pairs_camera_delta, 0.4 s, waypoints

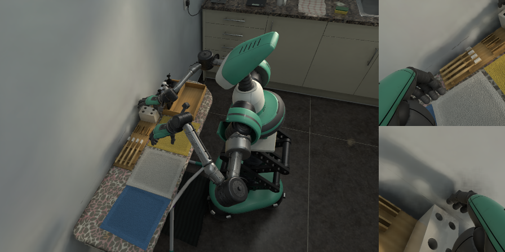R -242 -88 1487, -20 57 80, -93 -37 3, 96, tips 15 -25 115, 21 119 116, 4 119 117, -12 120 113, -29 117 92. L -115 67 1127, 4 64 77, 95 21 -22, 59, tips 15 -10 124, 21 -84 125, 4 -84 125, -12 -84 122, -28 -86 109. Base. Camera 1903, -5 -65 -76

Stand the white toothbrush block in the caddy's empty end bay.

R: position x=+1 y=+11 z=+16 thumb thumb_x=+0 thumb_y=+0 thumb_z=+0 index index_x=+0 index_y=+0 index_z=+0 middle middle_x=+0 middle_y=+1 middle_z=+0 ring ring_x=+0 ring_y=+1 ring_z=+0 | L: position x=+0 y=+0 z=+0 grip=+1 thumb thumb_x=+0 thumb_y=-1 thumb_z=+0 index index_x=+0 index_y=+1 index_z=+0 middle middle_x=+0 middle_y=+0 middle_z=+0 ring ring_x=+0 ring_y=+0 ring_z=+0 little little_x=+0 little_y=+0 little_z=+0 | base forward=+0 left=+0 turn_left=+0.0
